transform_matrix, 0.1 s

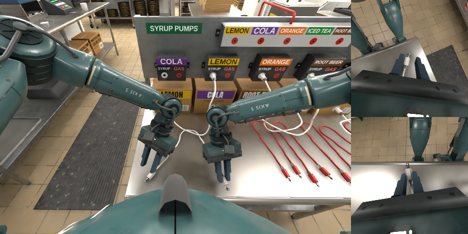R 297 -158 47, -56 -13 -82, -22 98 -1, 16. L 322 87 79, -47 32 -82, 56 83 0, 30. Base. Head 0 46. Camera 110 0 522, 70 0 -72, 0 -100 0
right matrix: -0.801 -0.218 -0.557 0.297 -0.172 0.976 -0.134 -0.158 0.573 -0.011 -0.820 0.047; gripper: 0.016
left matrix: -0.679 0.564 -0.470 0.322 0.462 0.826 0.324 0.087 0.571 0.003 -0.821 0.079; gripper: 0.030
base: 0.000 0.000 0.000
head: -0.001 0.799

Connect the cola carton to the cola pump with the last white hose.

right matrix: -0.801 -0.217 -0.557 0.297 -0.172 0.976 -0.133 -0.158 0.573 -0.011 -0.820 0.047; gripper: 0.000
left matrix: -0.679 0.566 -0.467 0.322 0.465 0.825 0.322 0.086 0.568 0.001 -0.823 0.074
head: -0.003 0.798
